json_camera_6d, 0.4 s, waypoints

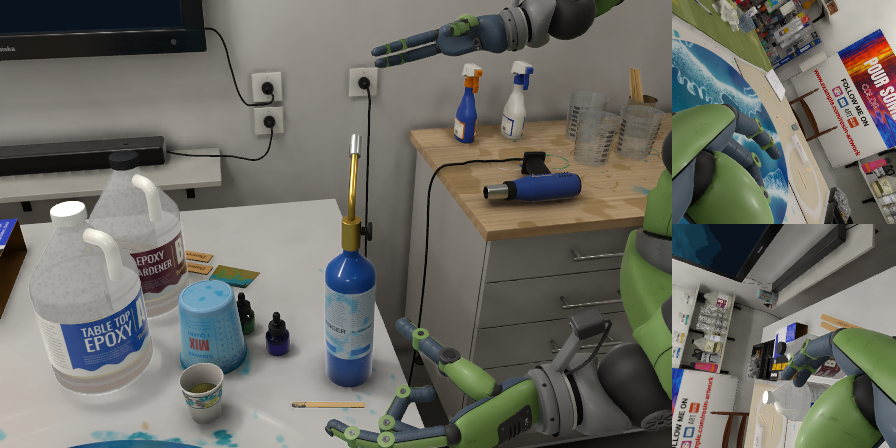R 109 -256 874, -76 32 -57, -59 3 80, 118, tips 15 -28 141, 23 110 144, 6 110 144. L 39 149 606, -85 -24 47, 51 -58 64, 85, tips 15 28 141, 15 -110 144, 7 -34 84. Camera 722, 0 -86 -50
{"right": {"position": [0.109, -0.256, 0.874], "rotation": [-0.272, -0.947, -0.169, -0.594, 0.027, 0.804], "gripper": 0.118, "thumb": [0.015, -0.028, 0.141], "index": [0.023, 0.110, 0.144], "middle": [0.006, 0.110, 0.144]}, "left": {"position": [0.039, 0.149, 0.606], "rotation": [-0.116, -0.780, -0.614, 0.511, -0.577, 0.637], "gripper": 0.085, "thumb": [0.015, 0.028, 0.141], "index": [0.015, -0.110, 0.144], "middle": [0.007, -0.034, 0.084]}}

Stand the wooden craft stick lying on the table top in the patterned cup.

{"right": {"position": [0.109, -0.256, 0.874], "rotation": [-0.272, -0.947, -0.170, -0.595, 0.027, 0.803], "gripper": 0.118, "thumb": [0.015, -0.028, 0.141], "index": [0.023, 0.110, 0.144], "middle": [0.006, 0.110, 0.144]}, "left": {"position": [0.038, 0.151, 0.612], "rotation": [-0.129, -0.797, -0.591, 0.531, -0.558, 0.638], "gripper": 0.071, "thumb": [0.015, 0.016, 0.143], "index": [0.015, -0.098, 0.144], "middle": [0.006, -0.034, 0.081]}}
